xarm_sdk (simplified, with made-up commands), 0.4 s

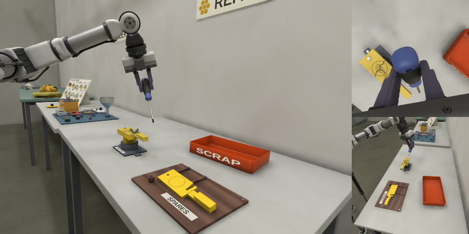R 757 126 243, 36 4 -93, 70 -67 25, 30. Base. Camera 237 -450 285, 76 62 -19, 64 -77 4
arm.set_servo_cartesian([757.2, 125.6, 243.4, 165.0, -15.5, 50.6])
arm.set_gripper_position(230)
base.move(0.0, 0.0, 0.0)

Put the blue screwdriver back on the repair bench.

arm.set_servo_cartesian([769.3, 94.4, 200.4, 166.3, 1.7, 55.8])
arm.set_gripper_position(0)
base.move(-0.1, 0.1, 0.0)
